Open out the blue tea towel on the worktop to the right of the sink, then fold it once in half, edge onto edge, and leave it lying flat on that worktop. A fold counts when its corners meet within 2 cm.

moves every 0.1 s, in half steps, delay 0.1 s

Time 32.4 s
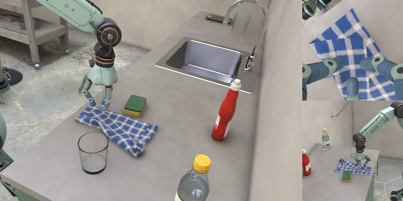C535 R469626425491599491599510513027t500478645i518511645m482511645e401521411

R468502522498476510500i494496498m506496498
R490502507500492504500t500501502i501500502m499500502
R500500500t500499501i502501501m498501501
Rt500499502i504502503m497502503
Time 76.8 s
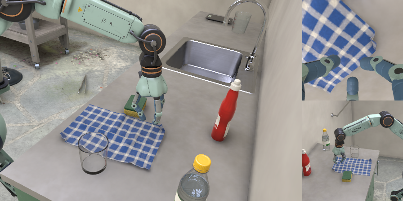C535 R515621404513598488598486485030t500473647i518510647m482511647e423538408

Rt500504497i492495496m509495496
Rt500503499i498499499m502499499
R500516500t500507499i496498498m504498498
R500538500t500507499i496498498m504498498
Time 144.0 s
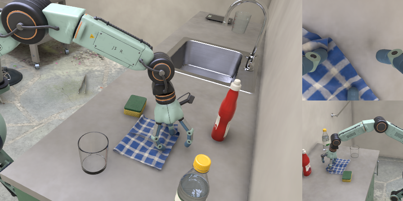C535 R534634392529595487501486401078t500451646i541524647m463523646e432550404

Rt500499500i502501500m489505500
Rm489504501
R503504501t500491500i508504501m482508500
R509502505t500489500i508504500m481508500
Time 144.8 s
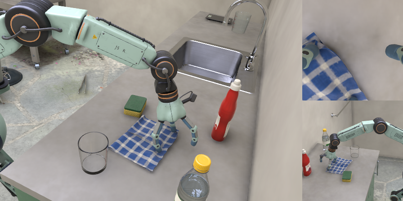C535 R535633394529595486501485401108t500440647i552530646m443534646e433552405

Rm496498500
Rt500504500i496498500m502497501
R503506501t500503500
R509504507t500498500i501501501m501498501
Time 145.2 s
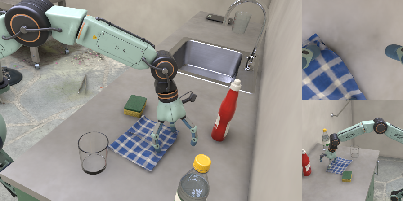C535 R535633393529595486501485401106t500442647i550529646m443535646e433552405

R512504508499500498500t500491500i507504500m499499501
Rt500489500i509506500
R503504501
Rt500493500i504502500
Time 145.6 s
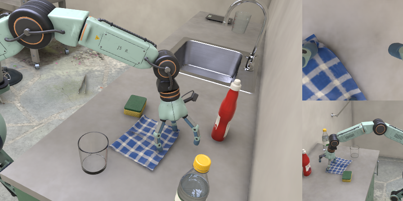C535 R537633395529595485501484401114t500437647i556533647m442534647e434553405

Rt500494499m498500500
Rt500494499
R503504501t500488498i505503500m492503500
R509504505t500485498i507504500m488506500
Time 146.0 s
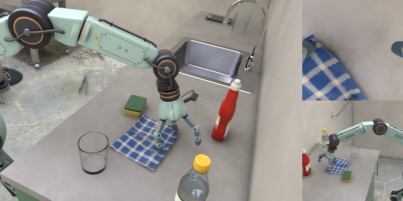C535 R537633395529595485501484401119t500432647i559534647m443534647e434553405

R512504508m487506499
R509504505t500498501m490504499
Rt500504502i501501500m494501499
Rm497499499
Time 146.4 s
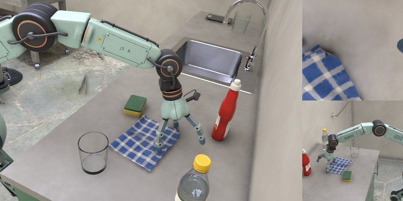C535 R539633396529595485501484401142t500420646i566538647m430541646e435556406

Rm499498500
R500496500t500508500i494496500m505495501
R500472500t500512500i490494500m512492501
R499448503501506497500i490494500m512493501
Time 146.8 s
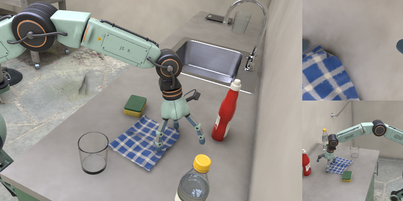C535 R538632396529595485501484401133t500427647i563536647m431539646e435555406

R486444508499528494500t500506500i490494500m510495500
R473458514496548491500t500504500i490494500m510495500
R468472516495556489500t500504500i490494500m510495500
R471484514497552488500t500505500i490494500m510494500
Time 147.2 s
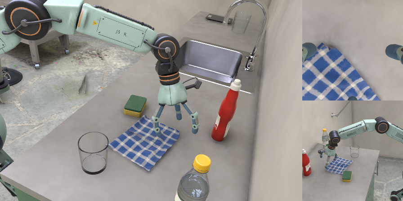C535 R535621398529593477476484404106t500437647i550529647m446531647e431549408

R485494506499530492500t500507500i490494500m510494500
R496498502499510498500t500508500i490494500m510494500
Rt500509500i490494500m510494500
Rt500509500i489494500m510494500
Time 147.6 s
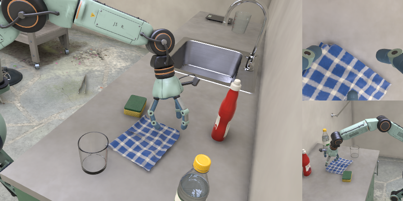C535 R532620399529591471457485411083t500445647i538522647m458524647e429545411

Rt500508500i489494500m511494500
Rt500511500i489494500m511494500
Rt500512500i489494500m511494500
Rt500512500i489494500m511494500
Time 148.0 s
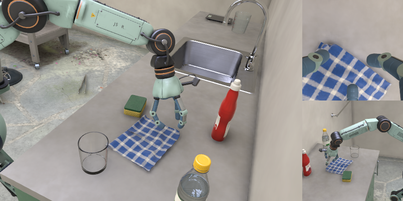C535 R532620399528591471457485411055t500457647i526515647m470517647e429545411

Rt500513500i495497500m511494500
Rt500513500i495497500m510494500
Rt500513500i496498500m505497500
Rt500505499i497498499m502499499
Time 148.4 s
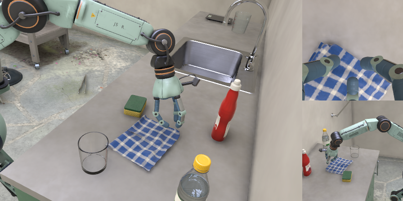C535 R532620399528591471457485411029t500473647i518510647m482510647e429545411

Rt500505498i493496497m507496497
R500504500t500505500i499499500m502499500
R501524502500504500500t500504499i497498499m504498499
R502544504500506500500t500506498i494496497m506497497
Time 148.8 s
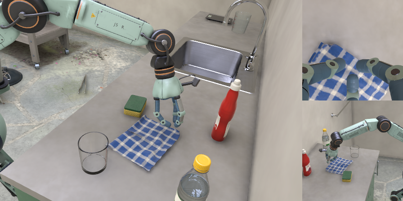C535 R532621399528591470457485411018t500481646i513508646m486508646e429545411

R502550504500506500500t500501501i502501501m499501501
R502544504500506500500t500500501
R499524503i505503502
hold
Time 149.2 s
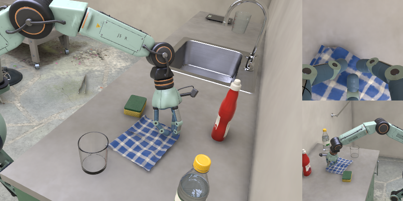C535 R532631400526591469453484413017t500483646i514508646m486508646e432549412

R500500500m499500500
hold
R500502500
R500508500
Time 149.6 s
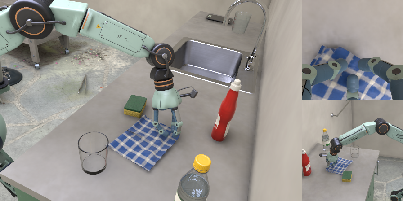C535 R532631400527591469453484413018t500483646i515509647m485509647e432550412

R500516500
R500522500
R500520500
R500510500
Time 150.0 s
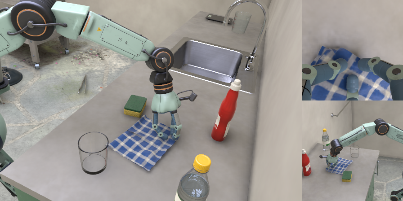C535 R532635400526591469453484413018t500483646i515509647m485509647e432551412

R500504500
Rm498500501
Rt500499501
R502504499t500492501i505503500m491504501
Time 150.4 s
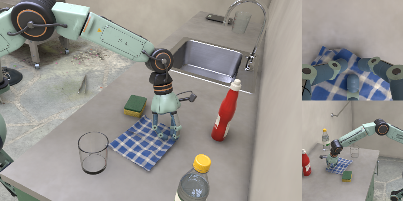C535 R532635400527591469453485413017t500483646i515509647m487509646e433551412

R511502500498504501500t500488501i507504500m488506501
R518500501497508503500t500487501m487506501
R512502502497506503500t500490500m488506501
Rm491504501
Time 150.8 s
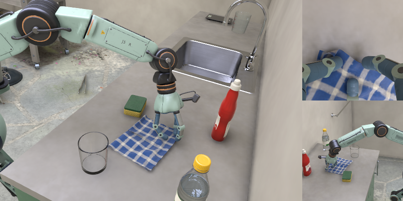C535 R534634400524591467450483415034t500474646i521512647m479512646e435554413

R500504500t500494501i501501500m492503502
Rt500500501i497498499m499500501
Rt500506499i492496497m506497499
Rt500506498i491495496m507496498
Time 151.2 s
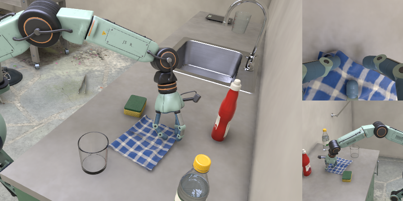C535 R534634400524591467450483415036t500472646i521512646m477513645e435555413

R506502499500502500500t500503499i496498498m504498499
R515498500499504503500t500495501i506504501m496503501
R515498500t500489502i514508503m489507502
Rt500489502i514508503m488507502
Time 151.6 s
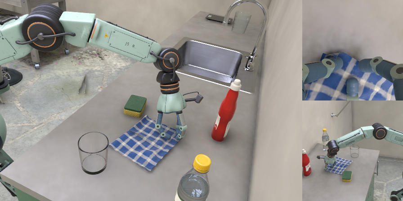C535 R536635400522591466449482416031t500474645i518511644m480512645e437558414

Rt500491502
Rt500492502m493504502
Rt500493501i502501500m494503501
Rt500493501
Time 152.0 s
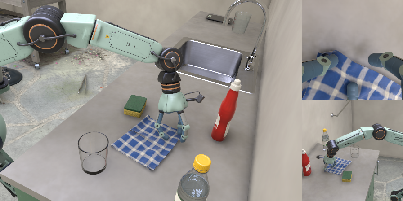C535 R536634400522591466449482416049t500468646i529517647m473516646e437559414

R503502501500502500500t500485501i507504500m487507501
R512500502t500482501i508505500m484509501
R516502502498502501500t500483500i507504500m484510501
R509504501t500488500m487508501
